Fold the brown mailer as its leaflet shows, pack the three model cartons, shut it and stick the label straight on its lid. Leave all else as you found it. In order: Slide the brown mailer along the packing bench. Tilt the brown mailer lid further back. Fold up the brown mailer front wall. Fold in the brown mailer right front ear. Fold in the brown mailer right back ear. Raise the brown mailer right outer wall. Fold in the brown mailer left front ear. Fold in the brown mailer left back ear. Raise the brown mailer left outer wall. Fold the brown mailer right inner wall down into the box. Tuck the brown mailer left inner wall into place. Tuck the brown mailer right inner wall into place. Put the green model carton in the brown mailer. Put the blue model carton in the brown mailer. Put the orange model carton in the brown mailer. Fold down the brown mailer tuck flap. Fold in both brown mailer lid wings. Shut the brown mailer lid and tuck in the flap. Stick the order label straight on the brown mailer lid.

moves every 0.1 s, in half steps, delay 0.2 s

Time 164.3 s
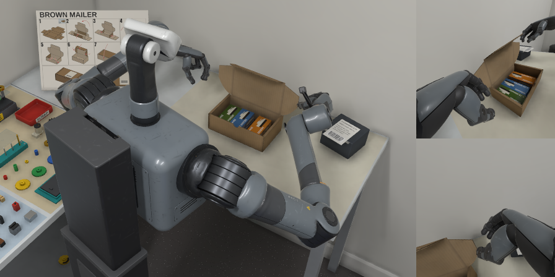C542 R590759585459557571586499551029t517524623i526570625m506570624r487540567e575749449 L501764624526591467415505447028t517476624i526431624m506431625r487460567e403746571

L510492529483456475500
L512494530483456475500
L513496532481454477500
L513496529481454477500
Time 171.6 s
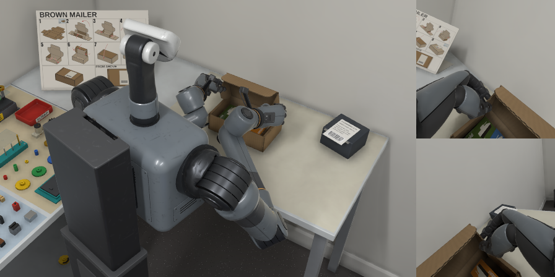C542 R560766584506549587600500493002t516538623i524557626m506554623r486543556e547769461 L520766611577549541546501411002t516462623i524442625m506445625r486457556e423778529

R486546488510494502500e498506469 L494544484502504490500t503484494i499510497
R489544491510496502500t503516494e497506473 L496544487503504489500
R492536497507496502500 L500538492503504492500
R494524503 L503524494500504494500
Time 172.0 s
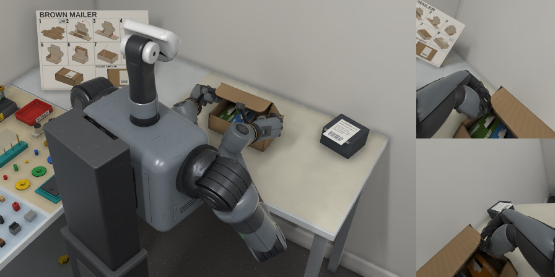C542 R558773580506541591600500494002t515538623i524557626m506554624r486543556e546772453 L517773607580541543547501411002t514463623i524444624m506445625r486457556e417777520

R496514504500496500500 L506514497t504483494i499510496
hold
R495506507499496501500
hold
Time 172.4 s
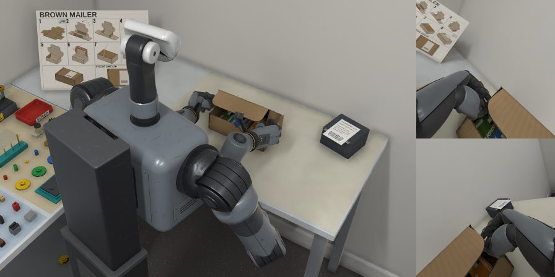C542 R557777579506537593600500494001t515538623i524556626m506554624r486543556e545772450 L517777606582536543546501411002t515463623i524444624m506446625r486457556e415777517

Rt505516494i499487495m500496499
Rt502508498i499493498m500498500
R498504507t499500500i500500501m500500499
R501504507t499499500i500501500m500501500
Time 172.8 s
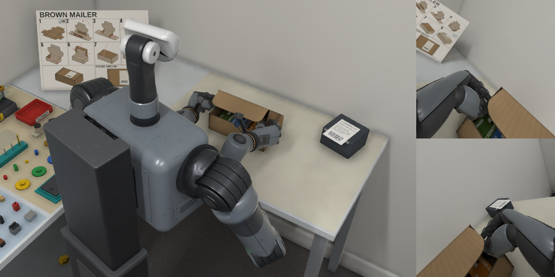C542 R557777579506537593600500494002t516537624i524556626m506554624r486543556e545772450 L516777606582536543546500411001t515463624i524445624m506446625r486457556e415777517

R504504507t499499500i500502500m500502500
R503502506t500498499i500502499m500503500
Rt500498499i500503499m500504500
R496500493t501492500i501509499m500509501r500499504 Lt505482494i499509497
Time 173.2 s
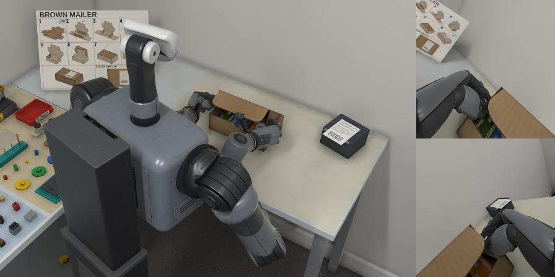C542 R558777579505537593600501495006t515535624i525559626m506555624r486543556e546772450 L517777606583536543546500411001t515463624i524445624m506446625r486457556e415777517

R488498475t501494500i501510499r500497506
R489494459i501507498r500497507
R499492446i500500499m500502500r500499506
R519484441i500497500r500500504e516492441
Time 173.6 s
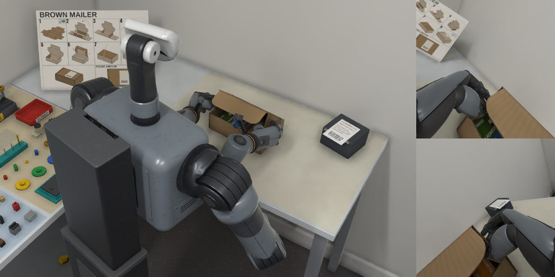C542 R556777576504538593600501495021t516529623i525568625m506564625r487541561e545773448 L517778606583537543546500411000t517462624i524445624m506447624r486457556e415777517

R540470441r500500503e528482439
R543458455496492498500t501493500i500505500m500507500e539476451
R526454481486480494500t501487500i501511500m500512500r500500501e551468472
R505454506476468489500m500511500e564458495
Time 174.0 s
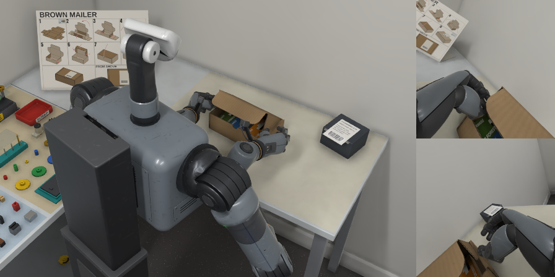C542 R561772563504538592600501496021t516528623i525567624m506565624r487540566e548771436 L517778606583537542545500411000t517462624i524445624m506447624r486457556e415777517

R489456521471460486500e573448514
R481458526469456485500e578440526
R478460526468454486500e578432534
R476464530465456486500e573426547
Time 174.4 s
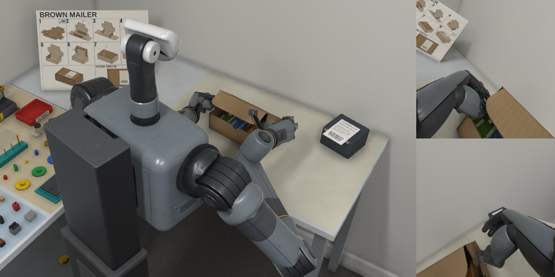C542 R561763564485554583597494522045t517516623i526577624m506577624r487540567e561762433 L517778606583537542545500411000t517462624i524445624m506447624r486457556e415777517

R472468537464458484500e563422565
R469474543461460484500
R467482547458462484500
R463484551457464486500
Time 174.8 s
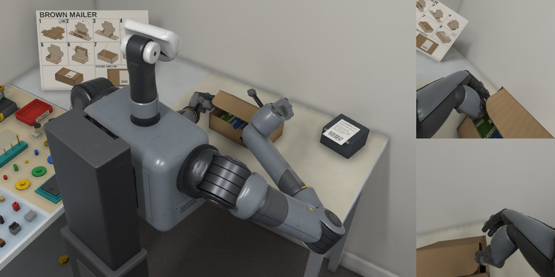C542 R555756571470575559584493553045t517516623i526577624m506578624r487540567e576747444 L517778606583537542545500411000t517462624i524445624m506447624r486457556e415777517

R463486554457464486500
R463486554457464483500
R461486552457464483500
R454494553467472487500
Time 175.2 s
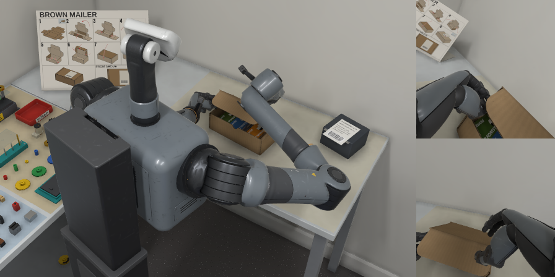C542 R547754580468592523566504575045t517516623i526577624m506578624r487540567e581732465 L517778606583537542545500411000t517462624i524445624m506447624r486457556e415777517

R445512559483484494500 Lt502483494
R454522551494494497500 L500502500
R473514530
R491506511
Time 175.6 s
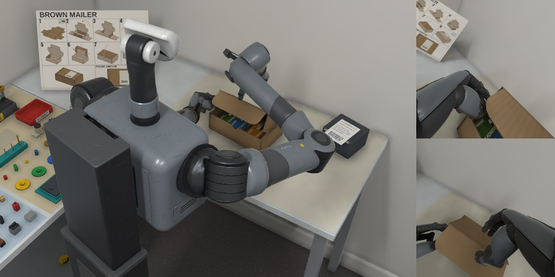C542 R536756593474597498553516583046t517516623i526577624m506578624r487540567e572722490 L517778606583537542545500411000t517462624i524445624m506447624r486457556e415777517

hold
hold
hold
hold
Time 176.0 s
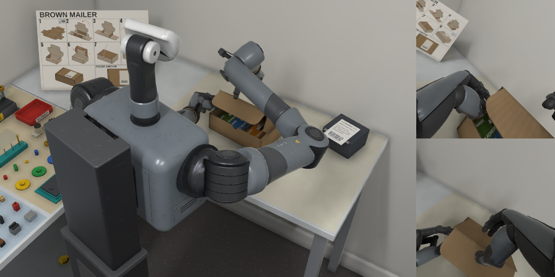C542 R535756594474597498553515583046t517516623i526577624m506578624r487540567e571722491 L517778606583537542545500411000t517462624i524445624m506447624r486457556e415777517

R500500500
R499508499500504500500t500503500m500499500
R500522494500508500500t500507500i500497500m500497500r500500499
R499534490499510501500t500502500i500499500m500499500r500501500e502510493 Lt501491498i500504499m500505498
R499536490499512501500t500505500i500497500m500497500r500500499 L500502503t500499500i500501500m500501500
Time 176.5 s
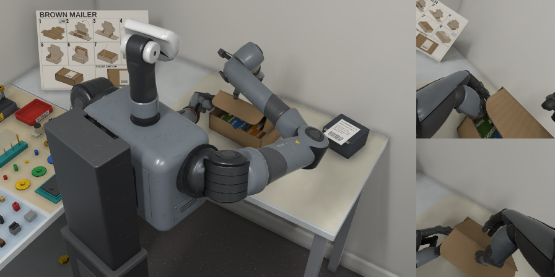C542 R535757594475597499555515582044t517517623i526577624m506577624r487540567e571722491 L517778606583537542545500411000t517462624i524445624m506447624r486457556e415777517

R499526493500510500500t500497500i500500501m500501500r500500501 L500500506t500501500i500499500m500499500
R499514496i500501500m500501500 L500500508t500501500i500498500m500498500
R501506499500502500500i500501500 Lt500501499i500497500m500497500
R501504499 Lt500501499i500497500m500496500
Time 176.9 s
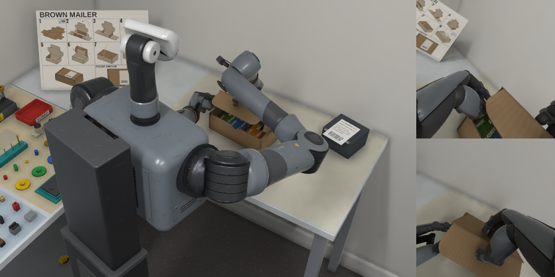C542 R534763592474597501561515578039t517520623i526576625m506575624r487540566e571725489 L517778606583537542545500411003t516465624i524444625m506446624r486457556e415777517

L492498494t501507499i501492500m500490500r500502504
L480494481t501508499m500491500r500503506e474494489
L463492475r500502508
Rm500500501 L448492480t500501500
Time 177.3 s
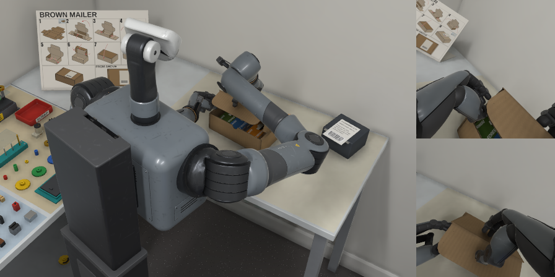C542 R535764592474597501561515578043t517517623i526576625m506576624r487540567e571725489 L516778606583537542545500411015t517470623i525438625m506439624r487458558e415776517

L434486490i500499500r500500504
L421474500
Rm500499500 L419466507500504503500r500500502e425462496
L430464513501510510500e421456518
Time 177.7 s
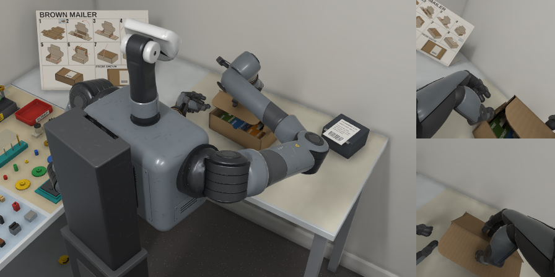C542 R535764592474597501561515578043t517517623i526576625m506577625r487540567e571725489 L504775603583537542545500411021t517473623i525435625m506435625r487460565e405773512

L458470522502518520500e426452558
L492480532502530531500
L514486539501538537500
L521488540501540540500
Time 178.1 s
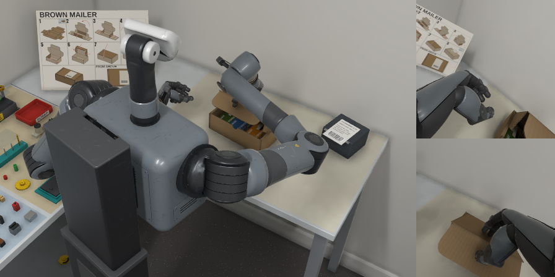C542 R535764592474597501561515578043t517517623i526576625m506577625r487540567e571725489 L491769606583545533535505407021t517472623i525435625m506435625r487460567e388764516

Rm500499500 L521488540501540543500e469394640
L523490539501540543500e482376634
L524490538503540541500e500366620
L523490536501540540500e517362604
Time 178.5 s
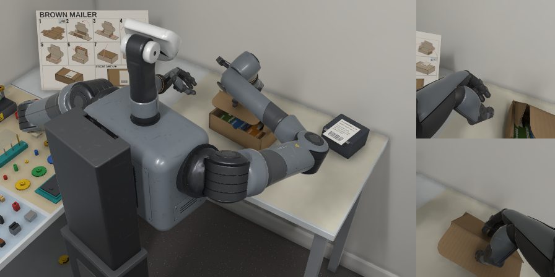C542 R535764592474597501561515578043t517517623i526576625m506576624r487540567e571725489 L495767614572569511503512401021t517472623i525435625m506435625r487460567e379746545

L524490535503542538500e535372588
L527494529509544536500e544402568
L530498527511544533500e547436554
L530502524513546532500e545468543
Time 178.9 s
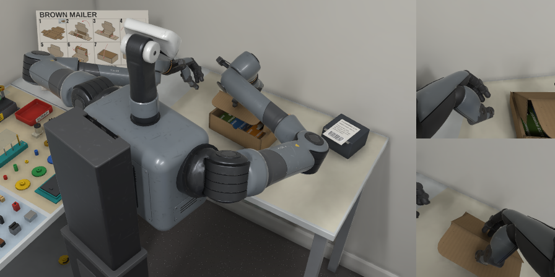C542 R535764592474597501561515578043t517517623i526576625m506576624r487540567e571725489 L501766622547588493465511407021t517472623i525435625m506435625r487460567e385714571

L532502522514546530500
L536502521513546529500
L537504520513548529500
L536504518514548530500
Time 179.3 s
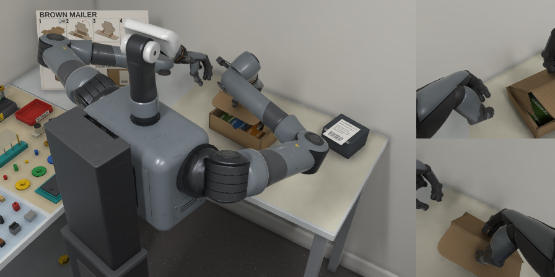C542 R535764592474597501561515578043t517517623i526576625m506576624r487540567e571725489 L506767626526596490437509423021t517472623i525435625m506435625r487460567e393710578

Rm500499501 L546508517516550523500
L566516512517552509500
Rm500499500 L583524510514554498500
L590528509514554492500
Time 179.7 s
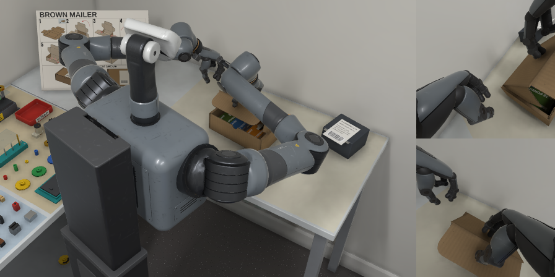C542 R535764592474597501561515578043t517517623i526576625m506576625r487540567e571725489 L515769630505600496413502451021t517472623i525435625m506435625r487460567e406714585

L593528509516554491500
L592528511517554489500
L587534493513544491500
L578544463507524493500
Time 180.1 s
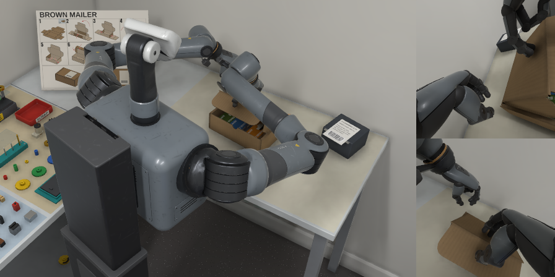C542 R535764592474597501561515578042t517517623i526576625m506576625r487540567e571725489 L535775632510599503401510490021t517472623i525435625m506435625r487460567e423723589

R499504499509500492500t500501500i500499500m500499500 L554546447
R496510496525500480500t500506500i500497500m500497500r500500499 L527536447
R495514494538500470500r500500497 L509522462
R496514496542500466500i500497499m500497499 L502510482
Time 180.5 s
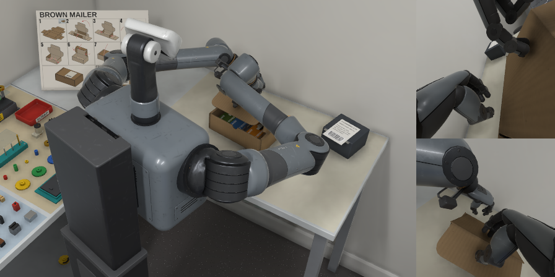C542 R535764592479598506562509578042t517518623i526576625m506575625r487540567e571726489 L549784625515599506401514506021t517472623i525435625m506435625r487460567e438729589

R497512497534500474500t500504499r500500497
Ri500499500r500501498
R501504501506500497500t500505499i500498500m500498500
R501504501t500504500 Lt502500501
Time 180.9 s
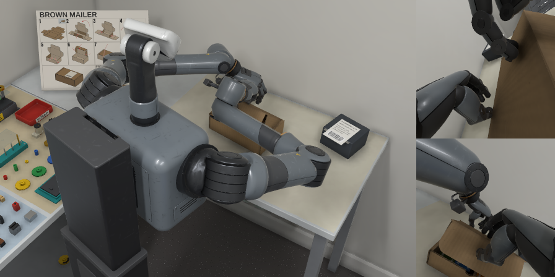C542 R534766592498595530560477577034t517522623i526572624m506572624r487540563e573732483 L550786621515599506401515506021t516472623i525435625m506435625r487460567e437731588

Rr500500499
hold
R501500501
Lt503501500
Rt501504499i500498500m500497499 L500500500
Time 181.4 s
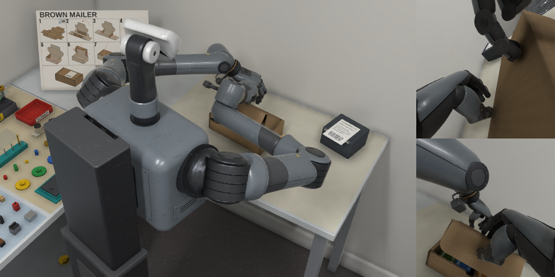C542 R534767592498595531560476576031t517523623i526570624m506571624r487541562e573732482 L550786621515599506401515506020t516471624i525435625m506435625r487460567e437731588

hold
Rm500497500
hold
R501504501 L501502499
R503506503r500500499
Rt500505500 Lt503502500
Rr500501498 L500502500499500501500
Rt500504500m500499500r500501498
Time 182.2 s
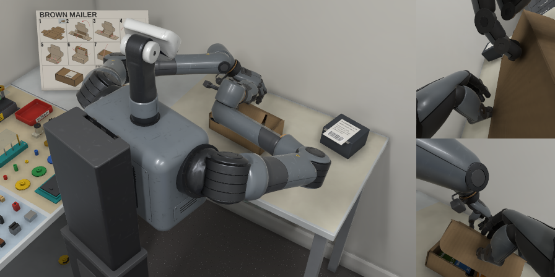C542 R535766592498595531560476576030t517523623i525568624m506569624r487541561e573732482 L550786621515599506401515506020t517471624i525435625m506435625r487460567e437731588

Rt500502500i500501501 L501502499500500500500
Rt500501500i500502501m500501500r500499500
R501508501504500496500t500504499i500501500m500499500r500499502 Lt502502501
R500514500520500484500t501505499i500499499 L500502500
R500520497535500473500
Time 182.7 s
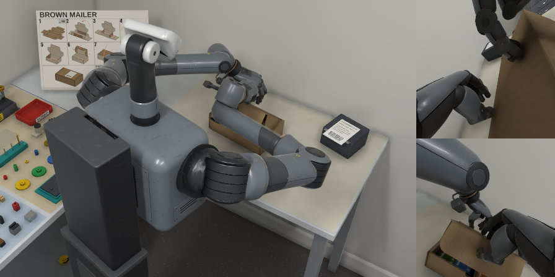C542 R535767592498595531560476576031t517523623i526570625m506569624r487542559e573732482 L550786621515599506401514507020t517472623i525435625m506435625r487460567e438731588

R497528494541500468500e492534483
R493534493539500469500e488532487
R490540490534500474500e485532490
R489544488528500477500e483530494
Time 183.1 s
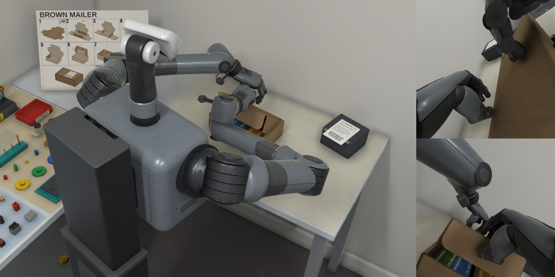C542 R535769592513585550554451569026t518526622i526569624m506568624r487541561e572737479 L550786621515599506401514507021t517472624i525435625m506435625r487460567e438731588

R489544488522500482500e483528497
R493538490e486520497
R495520494488500511500t500501500e499506496
R494508497468500527500t500499500i500501500m500501500e507494496
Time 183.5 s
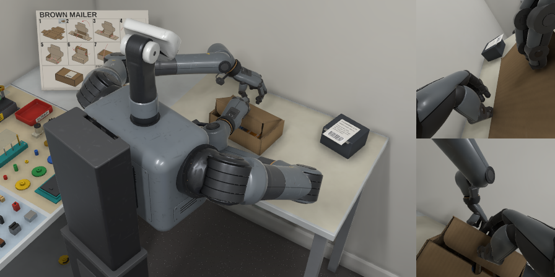C542 R533776589526570567544430556026t518527622i526569624m506569624r487541561e569743478 L550786621515599506401514507021t517472624i525435625m506435625r487460567e438731588

R495508494461500531500i500502500e509490497
R493516493465500527500t500500499i500503500m500500499e506492500
R492528491477500519500m500500499
R493534493488500511500t500498500 L498492504500500500500t501505500i500496500m500496500
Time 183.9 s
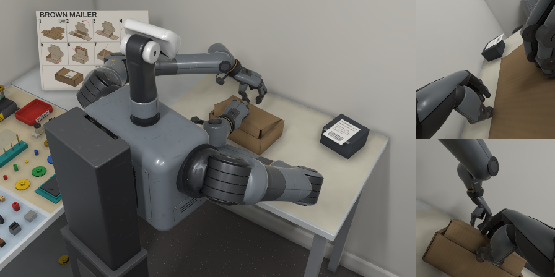C542 R531779587516583554553447566030t518525623i526570624m506573625r487541561e570743477 L550786621515599506401514507021t517472624i525435625m506435625r487460567e438731588

R495534494m500498500 L497464514503502500500t500508500i501495500m500494500
R497524497m500497500 L488442522506510500500t499505500
R500500500m500496500 L468452510510524502500t498501500m500498500
R503480503t499500501i500499501r500499506 L449472495515536502500
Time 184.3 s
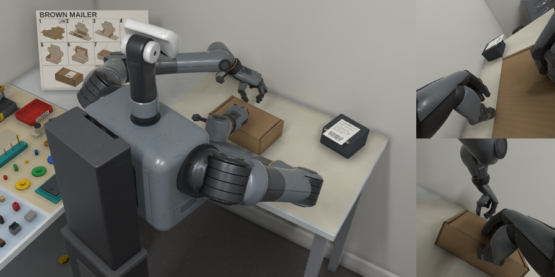C542 R530786586508589544557460572034t517523622i526572624m506575624r487541561e569745476 L550783623514599506401514507028t519477624i525432625m506432625r487460567e438730588

R511452512504500496500m500495500e512478508 L441482489515542502500
R524436508510500490500t500502500i500500501m500501500r500500504e518472502 L438482486517544503500
R549448479512504483500t500499500i500499500m500500501e531476474 L438480486517544503500
R571466453515506478500t500502500i500498500m500499500e540480446 L447484487515538502500
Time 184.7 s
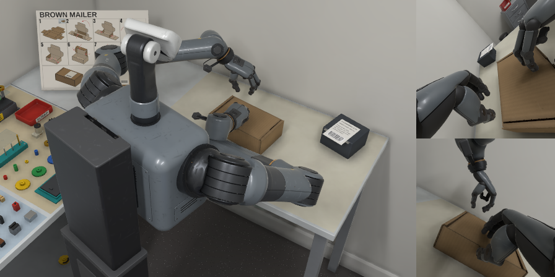C542 R530781587509589545556458571033t517523623i526572625m506572624r487540566e570743477 L540775623516598513406511531032t517478624i526430625m506429625r487460567e430726590

R582474441516506477500t500506499i500495499m500495499r500500498e542482431 L471490492508522500500
R582474441515506478500t500499501i500500499m500499500r500500499e538478429 L492498497501508501500
R580476442515506478500t500498501i500501500r500500501e532476429 L500500500
R583480445515506478500m500501501r500500501e528472430
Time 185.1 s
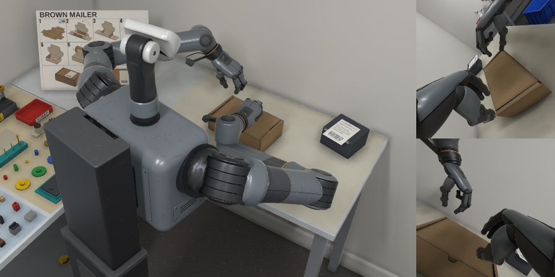C542 R544772579523581554551443564028t517525623i526569625m506570624r487540566e578738467 L530772621519596519417505555032t517478624i526430625m506429625r487460567e423723589

R588488457515506481500t500504499i500498500m500498499
R596496468516506485500t500502500i500498500m500498500
R601502477516506488500t500506499m500497499e512480451
R603504481517506489500t500499500i500501500m500500501e510480461
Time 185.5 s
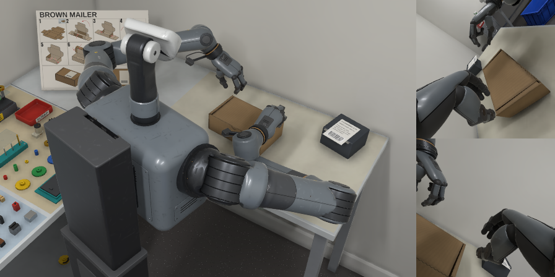C542 R563767568537570561544429555030t517524624i526570624m506570625r487540567e584732452 L530772621518597519417505556032t517478624i526430625m506429625r487460567e423722589

R601506480517504489500t500499500i500499500m500500501e505484468
R600506478516504491500i500499500m500500501e504486472
R594504481516504491500i500499500
R581504485513504491500m500500499
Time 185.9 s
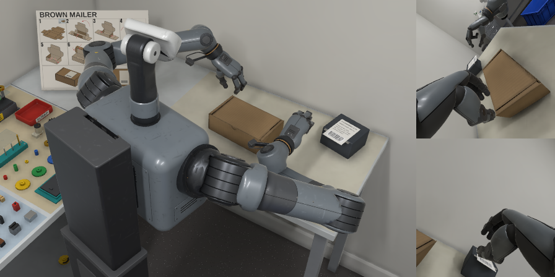C542 R585768564545558567539419544026t517526623i526569624m506569625r487540567e586729443 L530772621518597518417505556032t517478624i526430625m506429625r487460567e423722589

R551502491509504495500
R523500495
hold
R500500500
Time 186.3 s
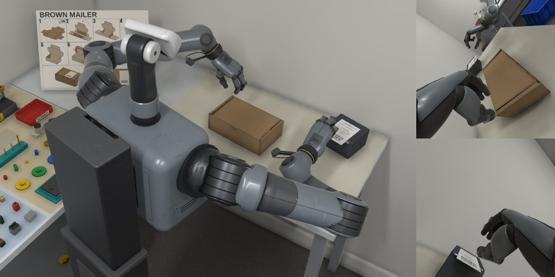C542 R602768561550549571536413535026t517526623i525568624m506568624r487540567e586728440 L530772621518597519417505556032t517478624i526430625m506429625r487460567e423722589

hold
hold
hold
hold
hold
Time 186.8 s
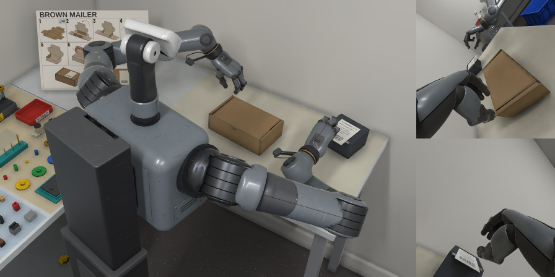C542 R603768560551549571536413534026t517526623i525568624m506568624r487540567e586728440 L530772621518597518417505556032t517478624i526430625m506429625r487460567e423722589

R499500501
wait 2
R500524503
R501550504500502500500
R501560507e489530526
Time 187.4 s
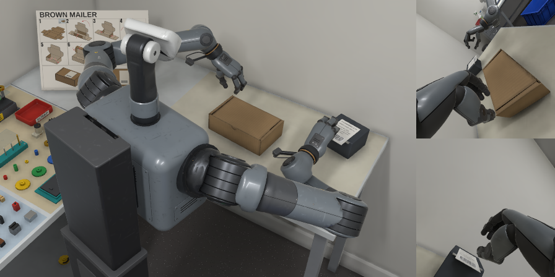C542 R603769561551549571536413534026t517526623i525568624m506568624r487540567e586728440 L530772621518597518417505556032t517478624i526430625m506429625r487460567e423722589

R504556510500502500500e490524528
R509548513
R516538515t500501500i500499500m500498500
R521522516t500503500m500499500
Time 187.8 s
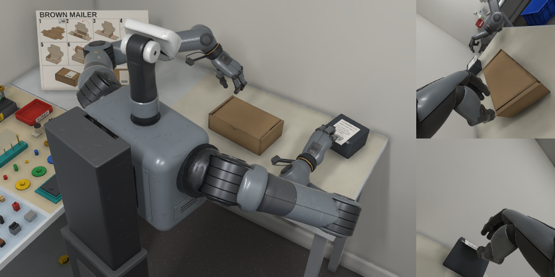C542 R603780562552549570536413534026t517526623i525568624m506568624r487540567e584734445 L530772621518597519417505556032t517478624i526430625m506429625r487460567e423722589

R519508518t500501500m500499500
R519500518t500502500i500499500m500499500
R519500518t500499500
R520498519t500503500i500499500
